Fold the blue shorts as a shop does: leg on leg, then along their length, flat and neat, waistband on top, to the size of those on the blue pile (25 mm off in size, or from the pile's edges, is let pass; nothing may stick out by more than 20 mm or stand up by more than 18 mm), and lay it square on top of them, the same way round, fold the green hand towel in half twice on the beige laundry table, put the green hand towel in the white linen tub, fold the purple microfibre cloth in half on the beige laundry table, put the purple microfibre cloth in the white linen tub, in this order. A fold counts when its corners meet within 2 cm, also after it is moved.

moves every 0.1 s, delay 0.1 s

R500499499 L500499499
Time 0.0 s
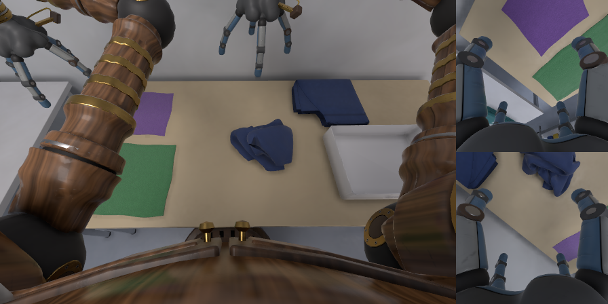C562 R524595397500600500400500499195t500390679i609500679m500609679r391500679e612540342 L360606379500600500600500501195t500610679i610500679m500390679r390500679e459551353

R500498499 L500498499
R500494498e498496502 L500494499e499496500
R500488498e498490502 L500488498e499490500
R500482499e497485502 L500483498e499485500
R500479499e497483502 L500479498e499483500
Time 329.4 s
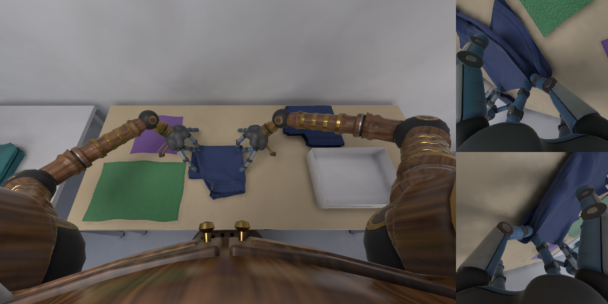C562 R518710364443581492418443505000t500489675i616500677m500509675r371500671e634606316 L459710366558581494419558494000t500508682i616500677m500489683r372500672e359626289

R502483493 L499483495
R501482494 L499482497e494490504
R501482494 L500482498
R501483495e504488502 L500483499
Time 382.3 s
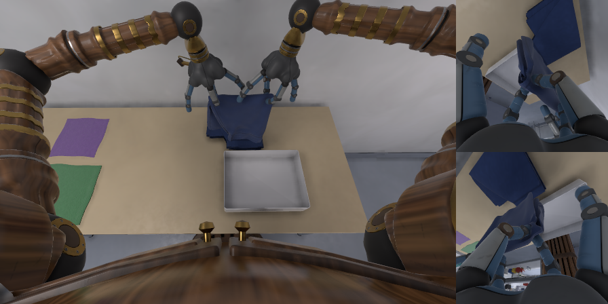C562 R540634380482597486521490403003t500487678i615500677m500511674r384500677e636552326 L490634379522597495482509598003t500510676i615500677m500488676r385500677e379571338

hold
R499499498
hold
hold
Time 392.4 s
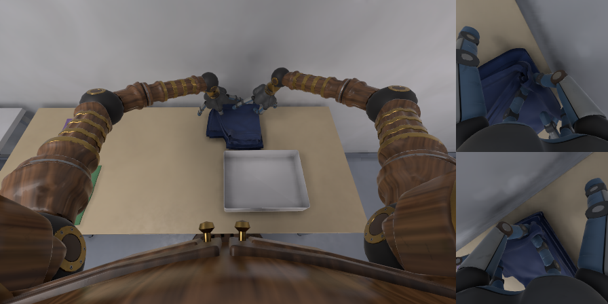C562 R542705431475594523514527405008t500484678i633500668m499511675r368500668e615598335 L491704431514594532475472593007t500514677i632500668m500488676r368500668e407604342

Rt500494501m501512505r490500492 L500497500i512500491r489500491
R499498499t500493500m501512503 Lt500506500m500489502
R499497499t500497500m501511502 L500497499t500502500r497500497
R499497499t500497500m501512502 Lt500503500m500490501
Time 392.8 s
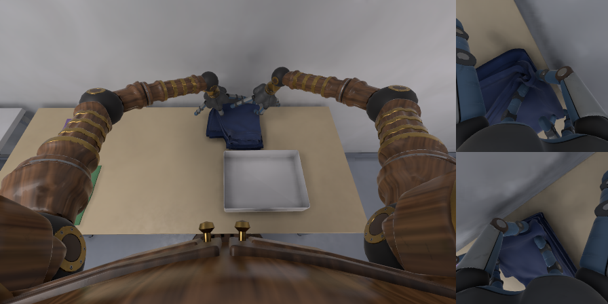C562 R542704432475594524513528405028t500475679i645500658m500523679r355500659e615597335 L491704431514594532475472593029t500524679i645500659m500476679r355500658e407603342

R499498499t500498500m501511501 L500498500i502500498m500492501
R499498500t500497500m501509501 L499498500t500503500m500492501
R499498500t500496500m501509501 Lt500504500m500493500
R499498500 L500498499t500504500m500494500
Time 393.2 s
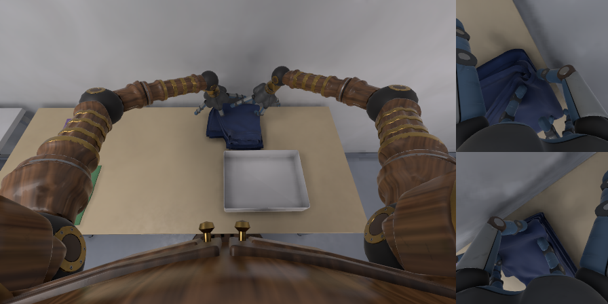C562 R542704432475594523513527405040t500472679i646500657m500532679r355500659e615597335 L491703432514594532475472593040t500527679i644500659m500468679r354500657e407603342

R499497499 L500497500
R500492499 L499493499m500498501
R500488499m500502501 L499488498t500495498i501500499m500504498r501500501
R500484498m500500501 L498485498t500489496i498500501m500515494r506500505
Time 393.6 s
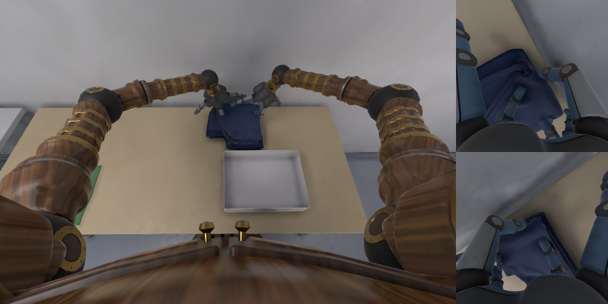C562 R542702432475594524513527405047t500470679i646500657m501537679r355500659e615596335 L491701432514594532475472593047t500530679i644500659m500464679r354500657e407602342

R501483497m499495500 L497484498t500484492i495500504m500523489r508500506
R503483497m499494499e503490502 L497484497i493500506m500520491r508500506e498491502
R503483496m499495499 L496484497t500508504i508500493m500490505r495500496e498491503
R505482496m500497499 L496483496t500516507i507500494m500485509r494500495e496492501
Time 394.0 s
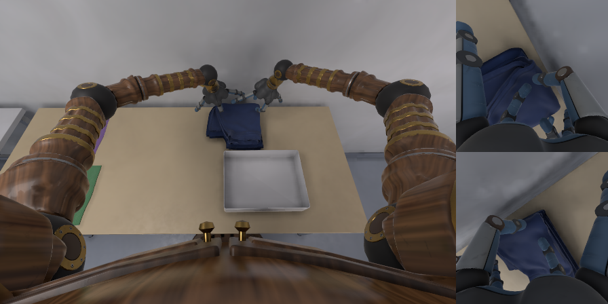C562 R543695431475594524513528405043t500470679i646500657m500533679r355500659e618592335 L490695431514594532475472593009t500515672i636500666m500486670r362500663e404599343

R506483495 L495482495i507500494r494500495e495493501
R508483494 L494483493i504500496r497500498e493493500
R509484493 L493485492
R510486493 L493486492
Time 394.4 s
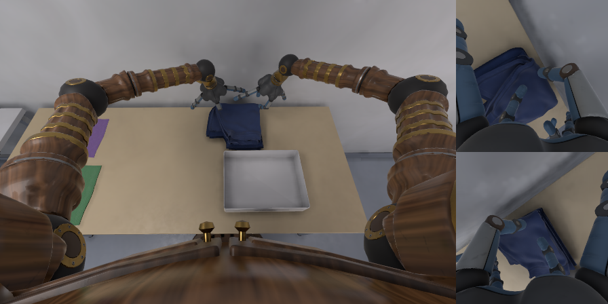C562 R547688429475594524513528405041t500470679i646500657m500531679r355500659e623588333 L488688429514594533475471593041t500531679i645500659m500470679r354500657e400595343

R511487492 L493487492
R510489493 L494488492
R509491494 L495490493
R504495496 L496494496
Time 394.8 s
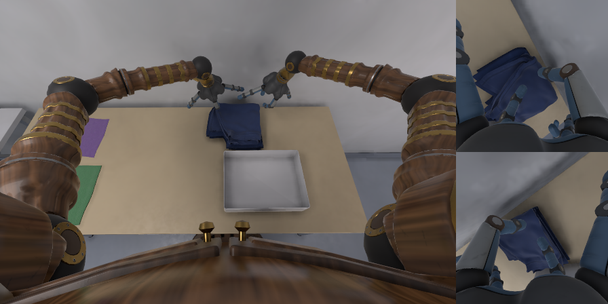C562 R551683427475594524513528405041t500470679i646500657m500531679r355500659e628585330 L486682426514594533475471593041t500531679i646500657m500470679r354500657e395593342

L498498498
R499499499
hold
hold
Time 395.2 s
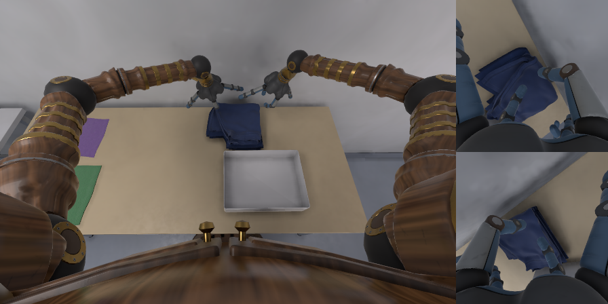C562 R552682426475594524513528405041t500470679i646500657m500531679r355500659e629584329 L485682426514594532475472593041t500531679i646500657m500470679r354500657e394592341

R500499498
R499499498 L498499498
R498499498 L497499498
hold
hold
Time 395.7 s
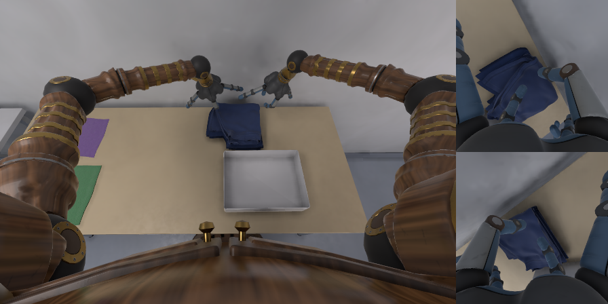C562 R552682426475594524513528405041t500470679i646500657m500531679r355500659e629584329 L484682425514594532475472593041t500531679i646500657m500470679r354500657e393592341

hold
R507496496500501500500 L495493488498498500500
R514494493499502500500 L491489479497497499500
R518493491498502500500e507494496 L492490477497495498500
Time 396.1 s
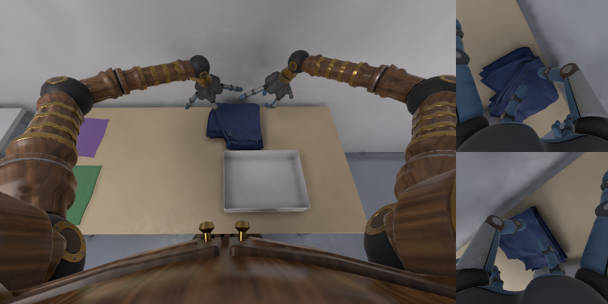C562 R554682425475594524512527405041t500470679i646500657m500531679r355500659e630584328 L483680422513594531473473593041t500531679i646500657m500470679r354500658e392592340

R517494490498501499500e506495496 L496494479496493499500
R517494491498501499500e507497494 L500498482496491499500
R516495490497502500500 L504500483497490498500
R515495489497504499500 L505501483497490498500e503503501
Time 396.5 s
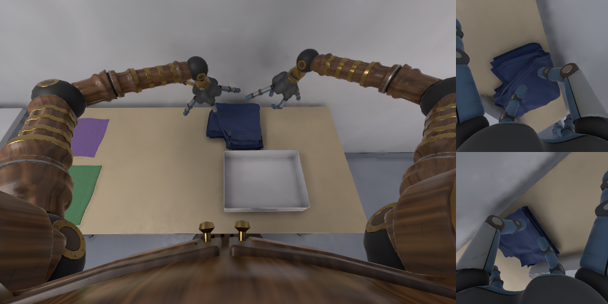C562 R562679421476595521510524404041t500470679i646500657m500531679r355500659e635581325 L482679414512595528462479590041t500531679i646500657m500470679r354500658e387592339

R513495487497506499500 L506501483497489499500e505503502
R512495485497507499500 L507501483497489499500
R512495484497507499500 L509502484497489498500
R512495483497508499500 L509502486497488498500
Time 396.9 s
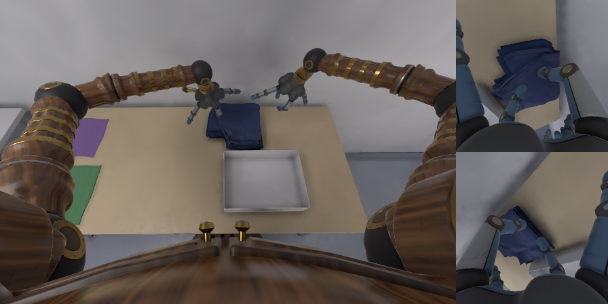C562 R568677416479596519501520402041t500470679i646500657m500531679r355500659e640579320 L485679407510596525447483583041t500531679i646500657m500470679r354500658e388594338

R511496481497508499500e507493494 L510502486497487499500
R510496481497508499500 L509502486497487499500
R510496481497508499500 L508503487497488498500
R509496480496508499500 L508502488496488497500
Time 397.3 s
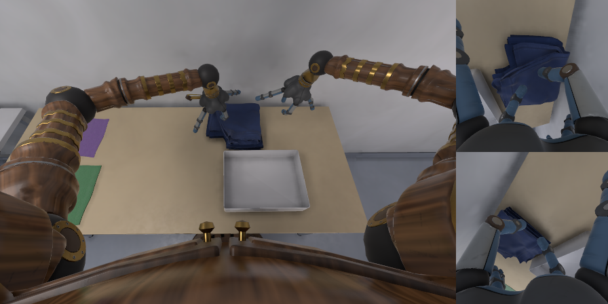C562 R573676408482597518489516402041t500470679i646500657m500531679r355500659e644575316 L489680401507597523431489571041t500531679i646500657m500470679r354500658e391598338

R508496480496509499500 L508501487495488497500
R507497481496509499500 L508502487495489496500
R506497482496508500500 L508502488495489496500
R505496483496508500500e504497495 L508502488495489495500
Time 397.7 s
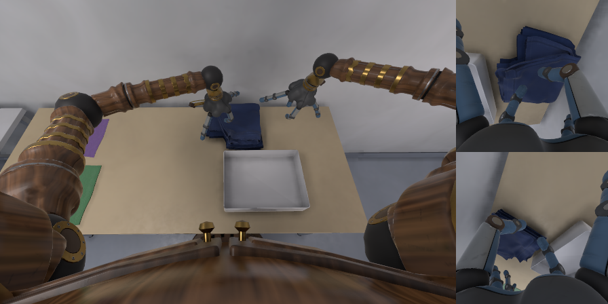C562 R577675399485598514476511404041t500470679i646500657m500531679r355500659e648573311 L493682396509598517419497558041t500531679i646500657m500470679r354500658e393602338

R505496484496508500500e503494497 L509502488495489495500
R504497484496508501500 L508502489495488496500
R504497484496508501500 L508502489495489496500
R504497484496507501500 L508502490495489496500e505508498
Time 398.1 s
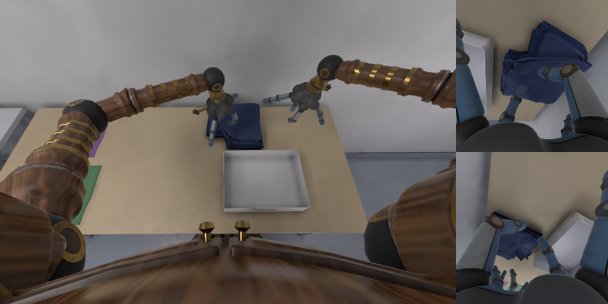C562 R580674392486598511464505407041t500470679i646500657m500531679r355500659e651571308 L497683391513599511410507542041t500531679i646500657m500470679r354500658e395607336

R503497485496507501500 L508503490495489496500e505508498
R503497485496508501500 L507503491495489496500e505510496
R503497486496508501500 L506504492495490495500e504511495
R502497486496507501500 L505504493495490495500
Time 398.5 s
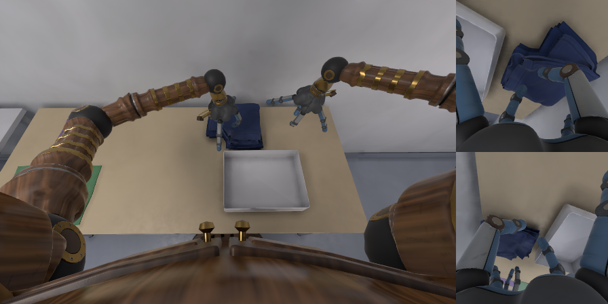C562 R581673386485599507453499412041t500470679i646500657m500531679r355500659e653571304 L501685387517598506405515526041t500531679i646500657m500470679r354500658e396612334

R502498487496506501500 L504504493496490496500
R502498488496506501500 L503505493496490497500
R501498488496507501500 L502506494496491497500
R500498488497506501500 L500506495496491496500
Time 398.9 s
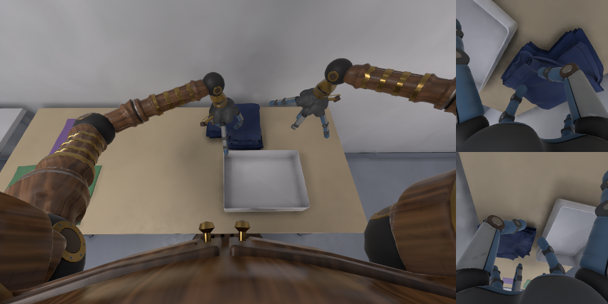C562 R583673381484599503444493417041t500470679i646500657m500531679r355500659e655571301 L503687384522598502403522509041t500531679i646500657m500470679r354500658e397617332

R500498489497506500500 L500507495497492496500
R500498490497506500500 L499514495498495498500
R500498491497505501500 L499520496
R499499494 L499514498
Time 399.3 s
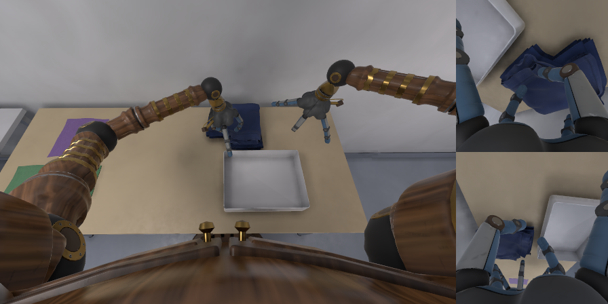C562 R583672376483599500436489424041t500470679i646500657m500531679r355500659e657571299 L504693382526597500403526499041t500531679i646500657m500470679r354500658e396622328

hold
R499499499
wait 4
R498499499
hold
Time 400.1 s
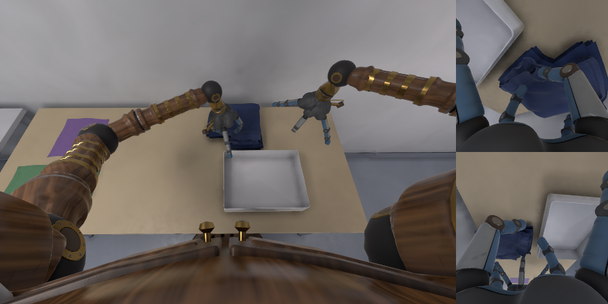C562 R583672376482598499436488424041t500470679i646500657m500531679r355500659e657571298 L504695382526597500403526499041t500531679i646500657m500470679r354500658e397624327

hold
hold
L499502500t500499500
L499505500t500498500m500501500
L499507500t500497499i499500501m500505498r501500501
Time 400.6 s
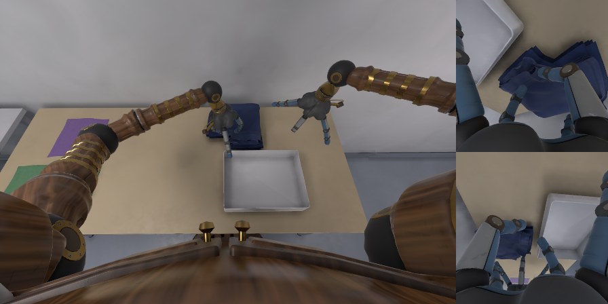C562 R583672376482598499436488424041t500470679i646500657m500531679r355500659e657571298 L504695383526597500403526499041t500531679i646500657m500470679r354500658e397624327

L499507501t500498500i500500501m500502500r500501500
L499507501t500498499m500503499r501500500
L499507501t500495498i494500505m500507497r503500503
L499506500t500501500i500499500m500500501r499500499
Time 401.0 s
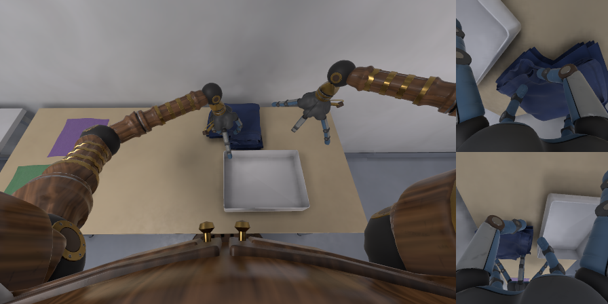C562 R583672376482598499436488424041t500470679i646500657m500531679r355500659e657571298 L504699383526597500403526499035t500528678i646500658m500473678r355500658e398625326

L499505500t500498499i499500501m500504498r498500498
L499503500t500501502i503500497m500497502r497500497
L499501499t500499500i500501500m500503499r500500499
Lt500495497i494500505m500509496r506500505
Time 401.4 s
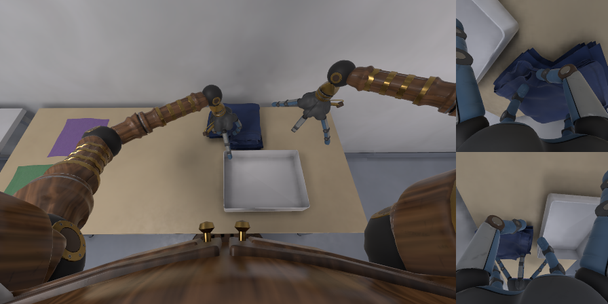C562 R583672376482598499436488424041t500470679i646500657m500531679r355500659e657571298 L503701384526597500403526499030t500526678i644500659m500476677r355500659e398626326

Lt500499500i501500499m500501500r499500499
Lt500497499i498500501m500502499r501500502
Lt500501503i504500496m500495504r496500497
L499500499t500499500i501500499m500501500r499500500
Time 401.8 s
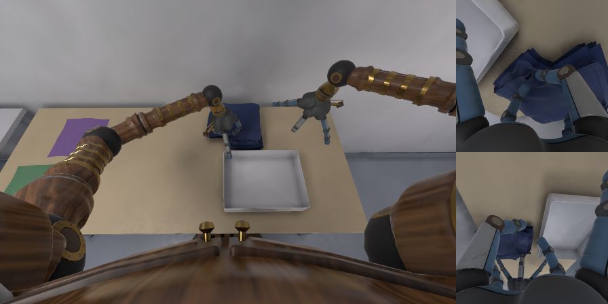C562 R583672376482598499436488424041t500470679i646500657m500531679r355500659e657571298 L503701384526597500403526499024t500523677i643500660m500480676r356500660e398626326

Lt500502501i503500498m500497502r498500498e501497503
Lt500501501
Li501500499
hold
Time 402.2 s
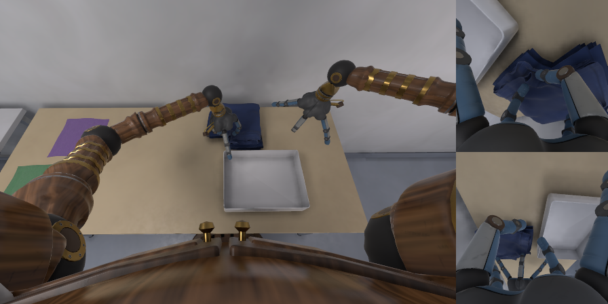C562 R583672376482598499436488424041t500470679i646500657m500531679r355500659e657571298 L503702384526597500403526499028t500524678i646500658m500477678r355500658e398625326

Lt500499500m500501500
Lt500496498i498500502m500506498r502500502
Lt500498500i501500500m500501500r500499500
Lt500497499i500500501m500503499r501500501
L499500499t500494497i495500504m500507496r505500504
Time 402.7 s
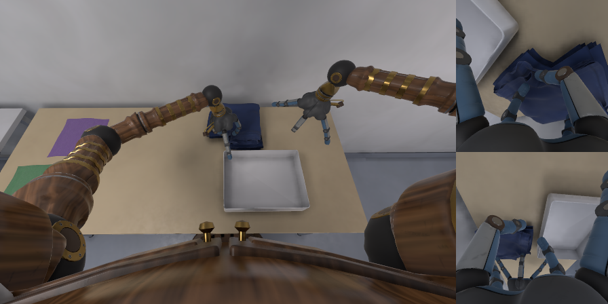C562 R583672376482598499436488424041t500470679i646500657m500531679r355500659e657571298 L503702384526597500403526499023t500522678i646500658m500479678r355500658e398625326

Lt500500501i500500499m500499501r499500499
Lt500499499i500499500m500502499r501500500
Lt500495497i495500504m500508496r506500505
Lt500501501i502500499m500497502r498500498
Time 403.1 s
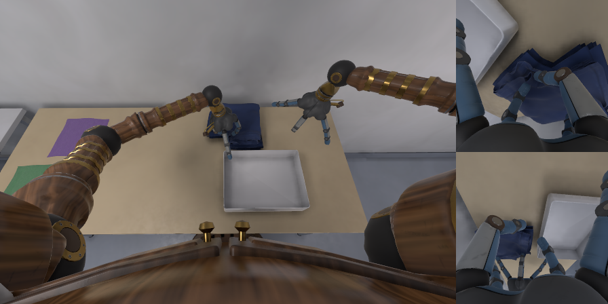C562 R583672376482598499436488424041t500470679i646500657m500531679r355500659e657571298 L503702384526597500403526499019t500519678i644500659m500481677r356500659e398626326

Lt500499500i500501500m500501500r499500499
Lt500495498i495500504m500506497r505500504
Lt500491495i492500507m500513492r508500506
Li493500505m500511494r508500506
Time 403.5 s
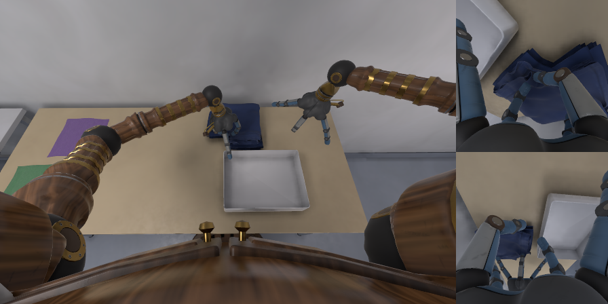C562 R583672376482598499436488424041t500470679i646500657m500531679r355500659e657571298 L503702384526597500403526499011t500516676i640500663m500485675r358500661e398626326

L499500499i496500503m500506497r508500506
Lt500497499i495500503r508500505
L499500499i494500504r508500505
Lr508500505
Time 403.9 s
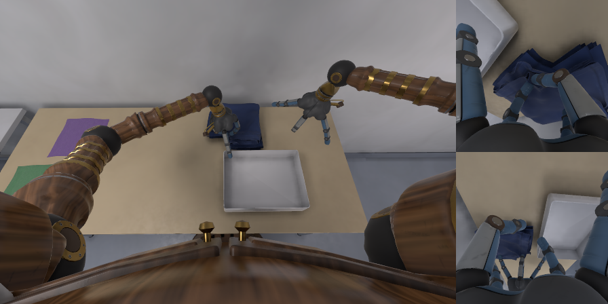C562 R583672376482598499436488424041t500470679i646500657m500531679r355500659e657571298 L503702384526597500403526499001t500512674i632500669m500491672r369500669e398626326

L499500499t500496498i495500503m500506497r508500505
Lr509500504
L499500499r506500503
Li497500501r505500502
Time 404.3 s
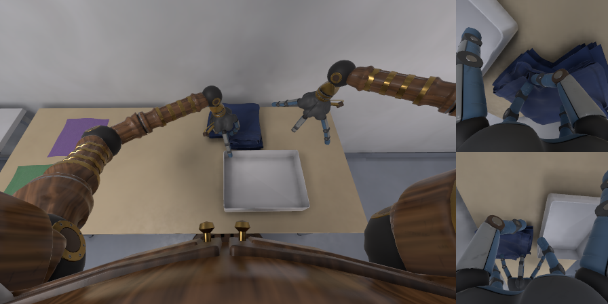C562 R583672376482598499436488424041t500470679i646500657m500531679r355500659e657571298 L503702384526597500403526499001t500512674i626500673m500491673r379500675e398626326

Li497500501
Li497500502
Li495500502
Li496500502
hold
